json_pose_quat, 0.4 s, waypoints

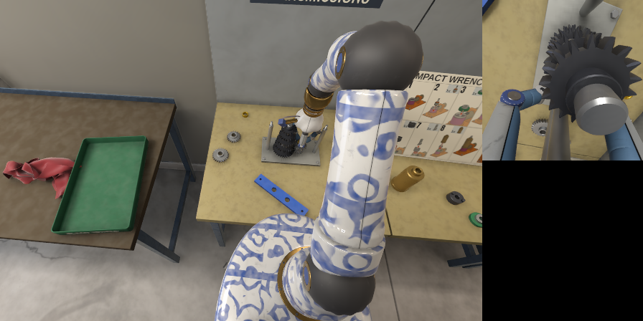R 514 4 772, -1 0 -100, 98 -20 -1, 23, tips 0 -20 147, 15 10 147, -18 9 147. Base. Camera 7 159 1453, 50 6 -86, 12 -99 0
{"arm": {"position": [0.514, 0.004, 0.772], "rotation": [0.002, -0.774, -0.633, 0.007], "gripper": 0.023, "thumb": [0.000, -0.020, 0.147], "index": [0.015, 0.010, 0.147], "middle": [-0.018, 0.009, 0.147]}, "base": [0.000, 0.000, 0.000]}

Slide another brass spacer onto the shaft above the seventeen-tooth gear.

{"arm": {"position": [0.516, 0.005, 0.841], "rotation": [0.002, -0.774, -0.634, 0.008], "gripper": 0.047, "thumb": [0.000, -0.035, 0.147], "index": [0.029, 0.017, 0.147], "middle": [-0.029, 0.017, 0.147]}}
